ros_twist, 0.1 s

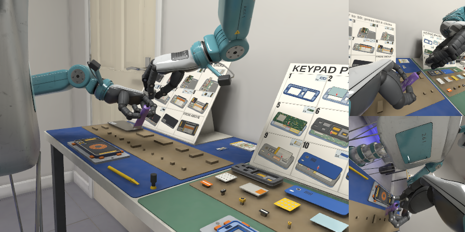R 429 -11 175, -1 62 -79, -87 39 31, 1, tips 16 38 124, 25 54 126, 6 55 125. L 430 36 100, 1 -79 -61, -100 2 -3, 8, tips 18 -30 107, 19 -62 108, 6 -45 63. Base. Camera 33 -585 252, 62 77 -19, 78 -62 4

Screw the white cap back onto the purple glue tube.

right_twist: {linear: {x: -0.001, y: 0.005, z: -0.006}, angular: {x: 0.02, y: -0.19, z: 0.20}}
right_gripper: {position: 0.000}
right_thumb: {thumb_x: 0.000, thumb_y: 0.000, thumb_z: 0.000}
right_index: {index_x: 0.000, index_y: 0.000, index_z: 0.000}
right_middle: {middle_x: 0.000, middle_y: 0.000, middle_z: 0.000}
left_twist: {linear: {x: 0.000, y: -0.005, z: 0.000}, angular: {x: -0.01, y: 0.03, z: 0.02}}
left_gripper: {position: 0.000}
left_thumb: {thumb_x: 0.000, thumb_y: 0.000, thumb_z: 0.000}
left_index: {index_x: 0.000, index_y: 0.000, index_z: 0.000}
left_middle: {middle_x: 0.000, middle_y: 0.000, middle_z: 0.000}
cmd_vel: {linear: {x: 0.000, y: 0.000}, angular: {z: 0.00}}
